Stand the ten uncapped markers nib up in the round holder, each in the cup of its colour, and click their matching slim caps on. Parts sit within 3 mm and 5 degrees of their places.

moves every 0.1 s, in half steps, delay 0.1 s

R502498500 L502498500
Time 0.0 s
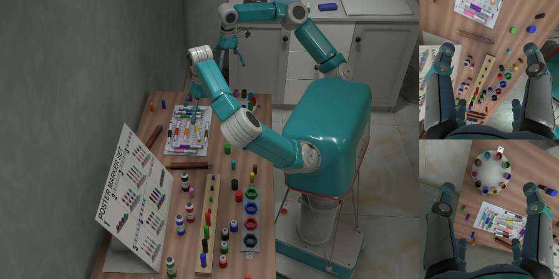C543 R510751643501600500454500411126t500427623i572500623m500572623r428500623e579711660 L486736544500600501546499589126t500573623i573500623m500427623r427500623e516705481

hold
Re500496502 L502498500e500496498
Re500490502 Le499490496
R502498500e501486504 Le501484494
R502500500e501484504 L502500498e501480494
Re501480504 Le500478492
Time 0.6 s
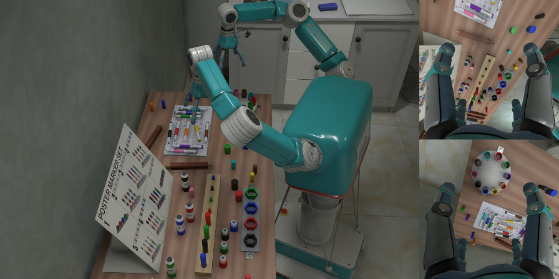C543 R510751643501600500454500411126t500427623i572500623m500572623r428500623e579709661 L486736544500600501546499589126t500573623i573500623m500427623r427500623e516703481

Re501476504 Le500474492
Re501474506 Le500470492
Re501472506 Le498468492
Re501472504 Le498466492
Re499472504 Le499466494
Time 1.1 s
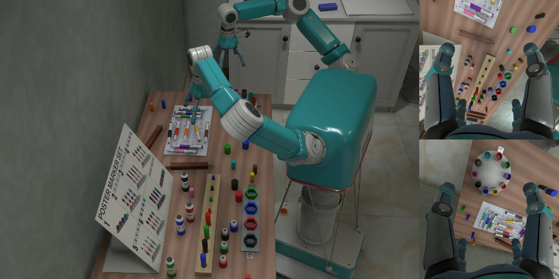C543 R510751643501600500454500411126t500427623i572500623m500572623r428500623e580702662 L486736544500600501546500589126t500573623i573500623m500427623r427500623e516695479

Re499472504 Le499466494
Re498472502 L504498499e499466494
Re498474502 Le499468494
Re496474503 Le497468496
Re496476503 Le497470496
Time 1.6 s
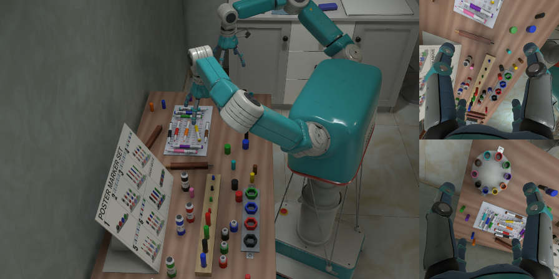C543 R510751643501600500454500411126t500427623i572500623m500572623r428500623e579694663 L486736544500600501546500589126t500573623i573500623m500427623r427500623e516686477

R500496498e498478502 L502496500e498474498
R502496500e498484500 Le498480498
Re500488502 Le500484498
R502496500 L502494498
hold
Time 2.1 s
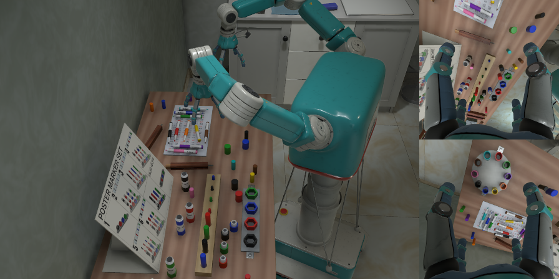C543 R510751643501600500454500411126t500427623i572500623m500572623r428500623e579689663 L486736544500600500546500589126t500573623i573500623m500427623r427500623e515680477

L502496500
hold
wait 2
R504496501
R518498507500504500500
R535500513500508500500
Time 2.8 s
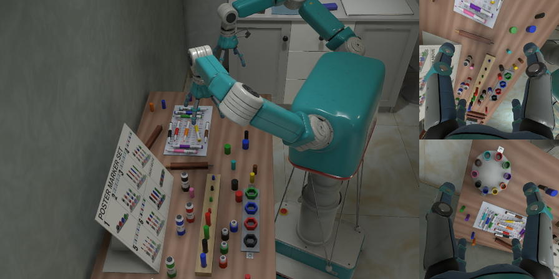C543 R511751643501600500454500411126t500427623i572500623m500572623r428500623e579689664 L486736544500600501546500589126t500573623i573500623m500427623r427500623e515679477

R557500521500510502500
R577502527500512500500e566474544
R590504533500512500500e577474546
R593506534500510500500e581484547
R595506536500510500500e584492544
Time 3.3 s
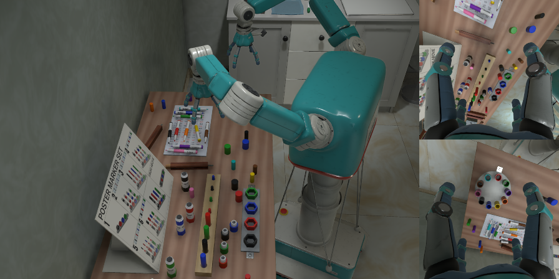C543 R532753651500600500444500417126t500427623i572500623m500572623r428500623e598683676 L486736544500600501546500589126t500573623i573500623m500427623r427500623e515679477

R595506536500510500500e586498542
R595508536500510500500e587504537
R595510536500510498500
R595510536500510498500
R591510535502510500500
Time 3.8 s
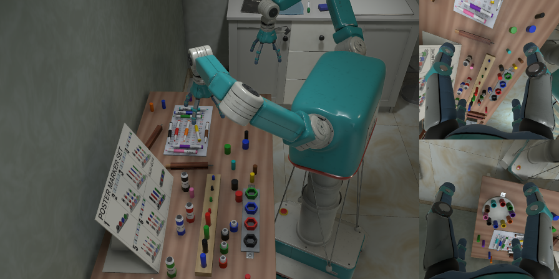C543 R557756661500600500437499423126t500427623i572500623m500572623r428500623e623685687 L486736544500600501546500589126t500573623i573500623m500427623r427500623e515679477

R582510530502510500500
R568510525500510500500
R544510516500512498500
R524508509500510498500
R511504504
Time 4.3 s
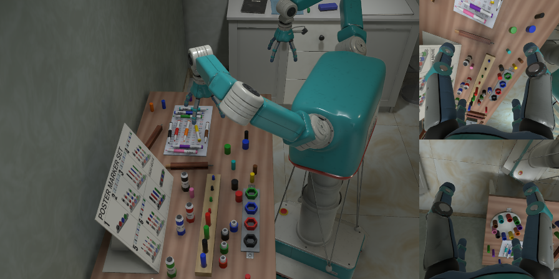C543 R572759667500600500429500429126t500427623i572500623m500572623r428500623e639692691 L486736544500600501546500589126t500573623i573500623m500427623r427500623e515679477

R504500501500502500500
hold
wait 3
R502496500
R502494500
hold
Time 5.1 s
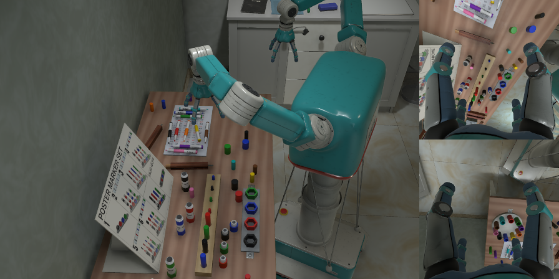C543 R573759667500600500429500430126t500427623i572500623m500572623r428500623e640693691 L486736544500600501546500589126t500573623i573500623m500427623r427500623e515679477

hold
hold
B500500497
B501500489
B501500476
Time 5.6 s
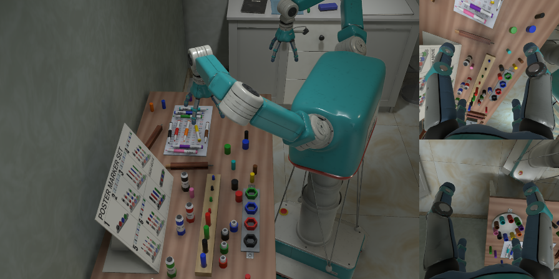C543 R573759667500600500429500430126t500427623i572500623m500572623r428500623e640693691 L486736544500600501546500589126t500573623i573500623m500427623r427500623e515679477

R504498499 B502499462
B502498451
L500498502 B503497443
L498498502 B504496436
R502498500 L500498502 B504494430
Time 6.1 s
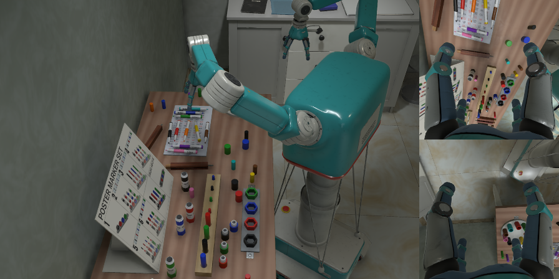C543 R593759672500600500416500445126t500427623i572500623m500572623r428500623e664693682 L483736568500600501563500578126t500573623i573500623m500427623r427500623e499679497

L500498502 B504492428
L502498500500502500500 B504489429
R500498502 B504487432
L500498500 B505485434
B505483438
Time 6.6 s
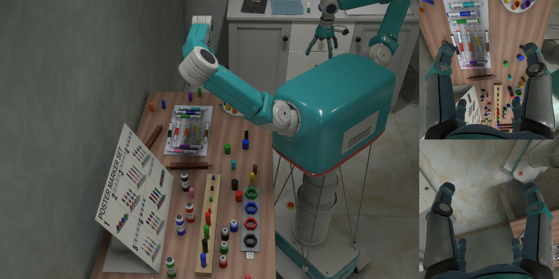C543 R619759672500600500405500468126t500427623i572500623m500572623r428500623e688693667 L487736599500600500581500559126t500573623i573500623m500427623r427500623e485679523

B505481448
B503479458
B502477469
B501476476
B500474486
